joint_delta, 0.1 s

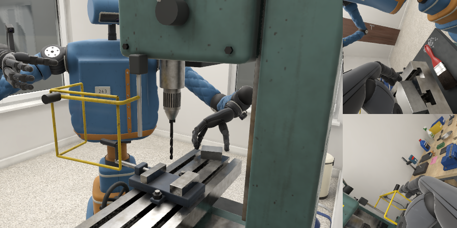R joints 48 53 -23 119 -120 47 -73, 564 -195 1273, 33 94 -12, 93 -34 -14, 96, tips 17 -13 122, 29 106 124, 6 107 125, -18 107 121. L joints 31 44 -9 91 94 -87 -113, 520 314 997, 58 -28 -77, 43 90 0, 86, tips 17 3 124, 28 -99 126, 6 -101 125, -17 -99 121. Torso joints 411. Camera 1379 -16 1356, -94 20 -26, 21 98 1

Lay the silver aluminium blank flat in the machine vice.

L500493494488493505488493t500491501i500503500m500503500r500504500
